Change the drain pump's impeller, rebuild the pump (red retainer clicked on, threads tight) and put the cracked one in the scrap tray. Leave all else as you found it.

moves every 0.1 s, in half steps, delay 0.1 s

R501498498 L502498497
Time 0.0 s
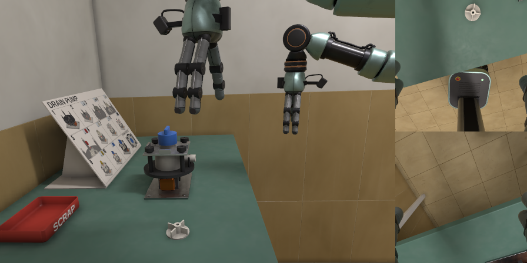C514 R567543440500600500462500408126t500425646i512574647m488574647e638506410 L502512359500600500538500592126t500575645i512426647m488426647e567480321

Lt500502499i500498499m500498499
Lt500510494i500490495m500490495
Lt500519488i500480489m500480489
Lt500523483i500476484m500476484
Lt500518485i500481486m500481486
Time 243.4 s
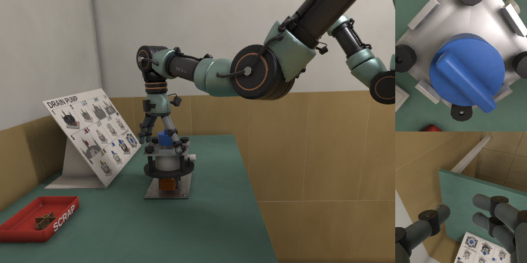C514 R586509508463584539504544410024t500479645i512520646m488520646e642520446 L472554427500600500568500427126t500581642i512417642m488418642e531506373

L559498541
L556500546i500513507
L517500553t500502499i500514508
L472498549i500507503m500512506
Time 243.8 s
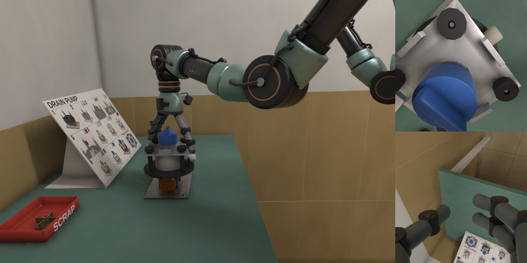C514 R585509508463584540504544410024t500479645i512520646m488520646e642520446 L480553432499600500570501429126t500583641i512414640m488407636e537508377

L462496512i500501500m500507504
L478500470i500498499m500502501
L478500463i500497499m500499500
L466498472t500497501
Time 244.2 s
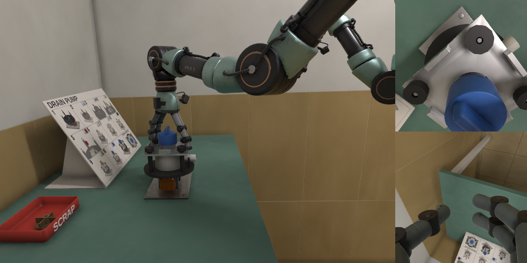C514 R587509508463584539504544410024t500479645i512520646m488520646e642520446 L476553436500600500569499428126t500586639i512420642m488419642e533504381

L461496495t500494504
L469496504t500491505
L499496476t500489506
L532498445t500489506
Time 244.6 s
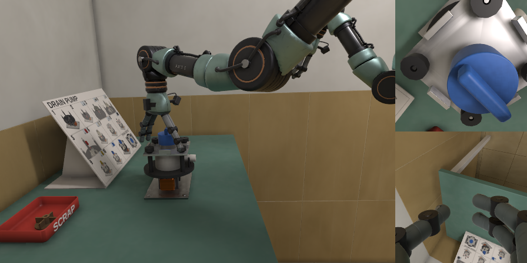C514 R586509507463584540504544410024t500479645i512520646m488520646e642520446 L469553432500600499569499427126t500590637i512418642m488417642e528501380

L551500468t500496502
L550498514t500502499
L559498541i500507504
L558498543i500514508
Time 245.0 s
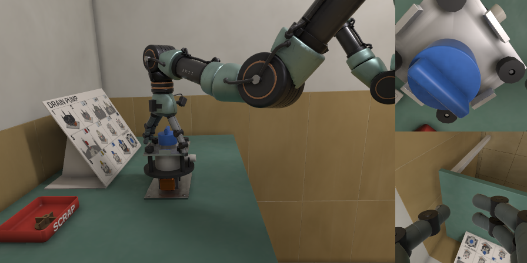C514 R586509507463584540504544410024t500479645i512520646m488520646e642520446 L476553428499600500569501428126t500581642i512406635m488417642e534508374

L535498543i500515508m500505502
L506498532i500507503m500513507
L492498516i500500499m500511506
L494498506i500497499m500503502
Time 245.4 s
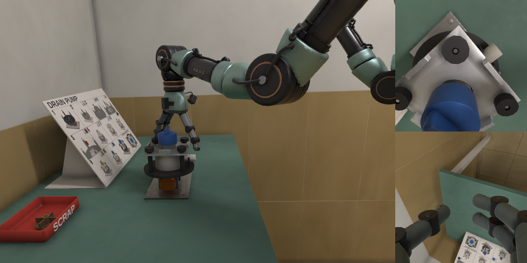C514 R587509508463584540504544410024t500479645i512520646m488520646e642520446 L481553436500600500569500428126t500583641i512421643m488416641e537507380

Li500497499m500499500
hold
L499496502
L484498511
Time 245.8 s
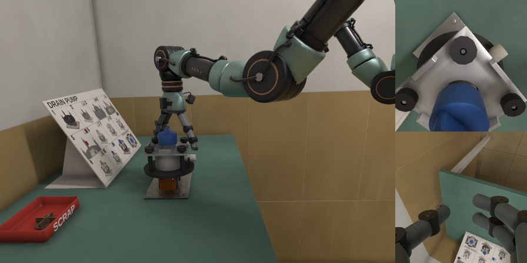C514 R586509508463584540504544410024t500479645i512520646m488520646e642520446 L480553437500600500568500427126t500583641i512418642m488418642e537506381

L468500513
L473500490
L484500464
L480500460t500501500
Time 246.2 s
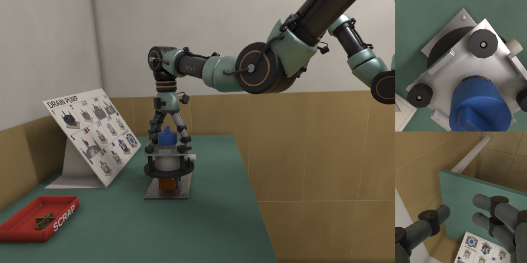C514 R586509508463584540504544410024t500479645i512520646m488520646e642520446 L476554438500600500568500427126t500583641i512418642m488418642e533503383

L467500466
L458498484t500495503
L466498493t500492505
L498496473t500490505
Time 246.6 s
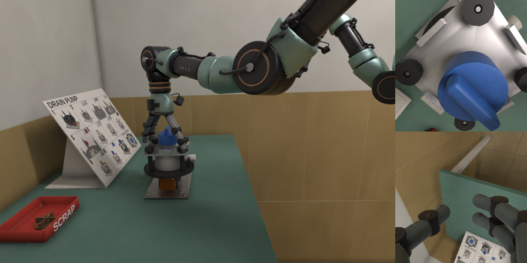C514 R587508507463584540504544410024t500479645i512520646m488520646e642520446 L471554432500600499569500428126t500590637i512418642m488418642e530502379

L534496448t500492504
L549496474t500499501
L552496515t500502499
L558498543
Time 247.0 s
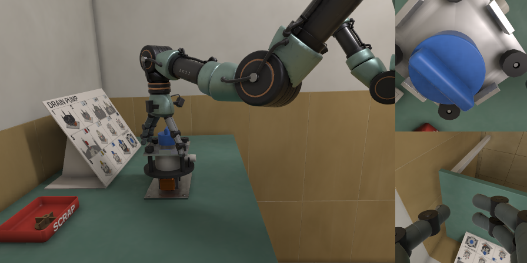C514 R586509508463584540504544410024t500479645i512520646m488520646e642520446 L473553426499600500569501428126t500581642i512412639m488418642e532507372

L556500546i500513507
L516500554t500501499i500515507
L472500549i500507503m500512506
L463498510i500500501m500507503
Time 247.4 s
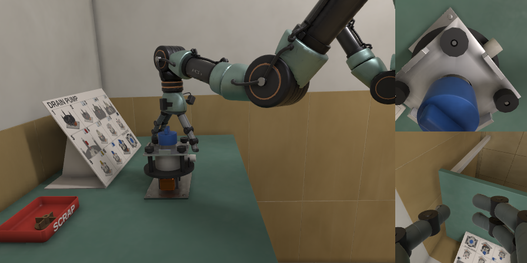C514 R586509508463584540504544410024t500479645i512520646m488520646e642520446 L480554435500600500569500428126t500583641i512418642m488412639e537507380

L478500470i500497499m500502501
L479502461
L466500467t500499501
L458498481t500496503m500499500
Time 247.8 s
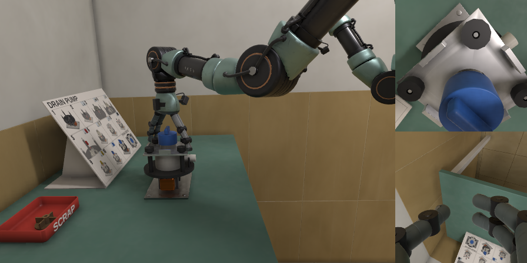C514 R587509508463584540504544410024t500479645i512520646m488520646e642520446 L476554435501600500570500428126t500587638i512418642m488418642e532504380

L465496492t500492505
L496496472t500490506
L533496450t500492504
L549496474t500499500
